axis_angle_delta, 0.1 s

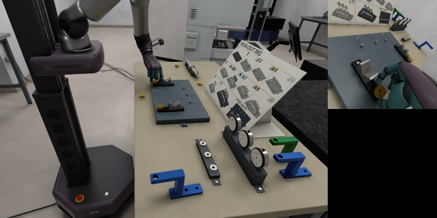R 402 -16 916, 1 0 -100, 35 -94 1, 13, tips 3 26 124, 28 65 126, 6 45 75, -9 41 67, -20 39 60. Base. Camera 236 -910 1331, 20 81 -55, 98 -21 4

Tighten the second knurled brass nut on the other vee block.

position: 0.0 0.0 0.0; gripper: 0.0; thumb: 0.1 1.1 0.0; index: 0.1 -1.1 -0.1; middle: 0.0 0.0 0.0; little: 0.0 0.0 0.0
base: 0.0 0.0 0.0
